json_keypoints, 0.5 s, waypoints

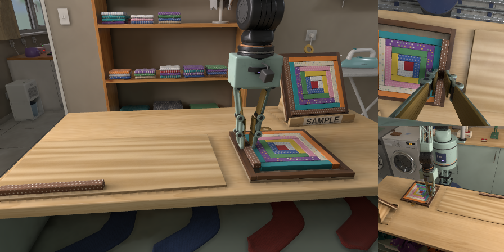R 731 119 49, 0 0 -100, 3 100 0, 18. Base. Camera 105 340 371, 91 -7 -40, -8 -100 0
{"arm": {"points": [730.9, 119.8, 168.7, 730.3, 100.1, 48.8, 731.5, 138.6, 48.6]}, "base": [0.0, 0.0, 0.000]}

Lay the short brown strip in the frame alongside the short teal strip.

{"arm": {"points": [731.1, 119.7, 168.2, 730.3, 92.4, 48.3, 731.9, 146.2, 48.1]}, "base": [0.0, 0.1, 0.000]}
